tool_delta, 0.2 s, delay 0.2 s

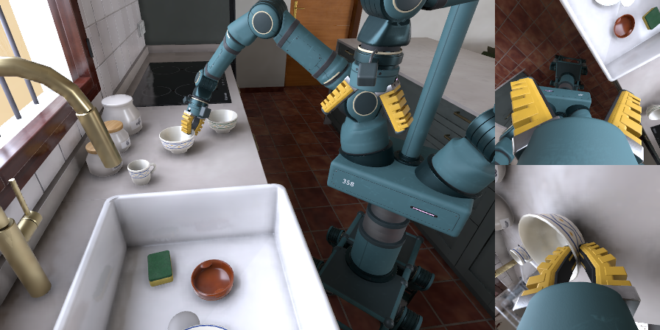R -213 518 1006, -34 86 -38, 58 51 64, 3. L 202 222 476, 0 100 0, -79 0 61, 87. Camera 760, 1 55 83, 100 -1 0

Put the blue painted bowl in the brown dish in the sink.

R500485475500500500497 L500500500500500500501
